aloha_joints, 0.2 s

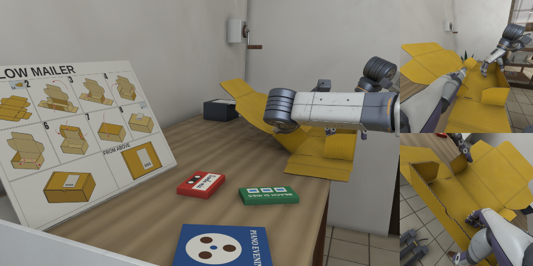R joints 49 33 -60 114 39 -88 48, 498 -80 803, -14 -4 -99, 95 29 -14, 76, tips 15 0 124, 21 91 126, 4 93 125, -13 92 122, -27 91 109. L joints 61 38 -62 59 129 -76 -44, 585 165 839, -43 -49 -76, -52 82 -23, 28, tips 55 -104 74, 26 -141 100, 4 -153 102, -17 -147 96, -40 -123 85. Torso joints 612. Base. Camera 483 1091 1079, 40 -89 -24, -91 -41 0
[1.062, 0.666, -1.089, 1.028, 2.252, -1.320, -0.768, 0.29, 0.055, -0.104, 0.074, 0.026, -0.141, 0.100, 0.004, -0.153, 0.102, -0.017, -0.147, 0.096, -0.040, -0.123, 0.085, 0.857, 0.579, -1.050, 1.997, 0.674, -1.531, 0.842, 0.80, 0.015, 0.000, 0.124, 0.021, 0.091, 0.126, 0.004, 0.093, 0.125, -0.013, 0.092, 0.122, -0.027, 0.091, 0.109, 0.612, 0.000, 0.000, 0.000]

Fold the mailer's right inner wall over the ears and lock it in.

[0.969, 0.721, -1.036, 1.147, 2.253, -1.256, -0.921, 0.30, 0.056, -0.104, 0.074, 0.026, -0.144, 0.096, 0.004, -0.153, 0.102, -0.018, -0.146, 0.096, -0.040, -0.123, 0.085, 0.857, 0.570, -1.057, 1.969, 0.690, -1.534, 0.829, 0.85, 0.015, 0.002, 0.124, 0.022, 0.099, 0.125, 0.004, 0.096, 0.125, -0.012, 0.092, 0.122, -0.028, 0.094, 0.107, 0.612, 0.000, 0.000, 0.000]
